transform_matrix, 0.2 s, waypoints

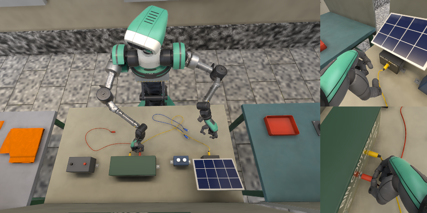R 639 -79 39, 47 36 -81, -1 -91 -41, 0, tips 18 41 105, 19 58 106, 7 44 72, -10 40 64, -21 39 58. L 567 372 162, 41 -23 -88, -50 -87 -1, 16, tips 17 -25 106, 17 -69 108, 6 -44 74, -10 -41 66, -22 -39 60. Base. Camera 860 96 1211, -44 -2 -90, 1 100 -3
right matrix: 0.882 -0.006 0.472 0.639 -0.197 -0.914 0.356 -0.079 0.429 -0.407 -0.807 0.039; gripper: 0.000; thumb: 0.018 0.041 0.105; index: 0.019 0.058 0.106; middle: 0.007 0.044 0.072; ring: -0.010 0.040 0.064; little: -0.021 0.039 0.058
left matrix: 0.766 -0.496 0.410 0.567 -0.440 -0.868 -0.229 0.372 0.469 -0.005 -0.883 0.162; gripper: 0.016; thumb: 0.017 -0.025 0.106; index: 0.017 -0.069 0.108; middle: 0.006 -0.044 0.074; ring: -0.010 -0.041 0.066; little: -0.022 -0.039 0.060
base: 0.000 0.000 0.000

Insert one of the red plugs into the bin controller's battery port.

right matrix: 0.881 -0.004 0.474 0.647 -0.197 -0.913 0.358 -0.078 0.431 -0.409 -0.804 0.040; thumb: 0.018 0.042 0.105; index: 0.018 0.056 0.106; middle: 0.007 0.044 0.069; ring: -0.010 0.040 0.062; little: -0.021 0.040 0.056
left matrix: 0.766 -0.496 0.409 0.568 -0.440 -0.868 -0.229 0.372 0.469 -0.005 -0.883 0.161; index: 0.017 -0.069 0.107; little: -0.021 -0.039 0.060
